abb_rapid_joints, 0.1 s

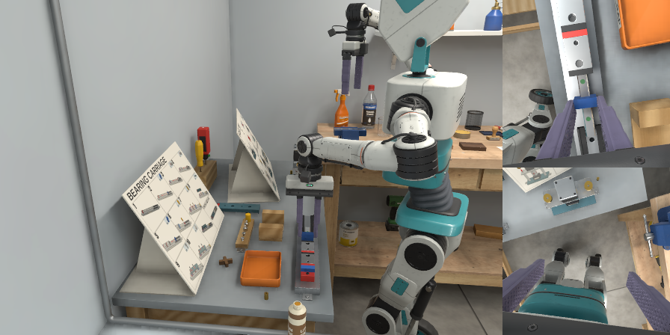R joints 140 20 -92 98 -41 98 -99, 302 -37 387, 0 0 -100, 0 -100 0, 128. L joints 97 109 -107 131 -102 86 -43, 242 460 47, -3 6 -100, 91 41 0, 33. Torso joints 386. Base. Camera -161 1408 623, 50 -80 -34, -85 -52 -2
T_ROB_R: MoveAbsJ [140.2,19.7,-92.0,97.7,-40.9,97.8,-99.3], vmax, fine, tool0;
T_ROB_R: g_MoveTo 128.0;
T_ROB_L: MoveAbsJ [96.5,109.2,-107.3,131.0,-101.6,85.9,-42.9], vmax, fine, tool0;
T_ROB_L: g_MoveTo 32.7;
Set_torso [385.7];
Set_base [0.0,0.0,0.0];

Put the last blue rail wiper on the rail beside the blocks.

T_ROB_L: MoveAbsJ [95.5,112.5,-105.9,129.1,-101.7,85.8,-48.1], vmax, fine, tool0;
T_ROB_L: g_MoveTo 22.7;
